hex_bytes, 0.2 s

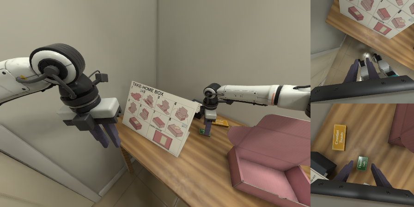R 312 508 405, 17 98 -5, -29 0 -96, 70. L -146 317 191, 9 100 0, 100 -9 -1, 30. Camera 558, 0 62 79, 100 0 0

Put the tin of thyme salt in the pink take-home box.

7C181491B80380181B8BD7FF800800800800800C48
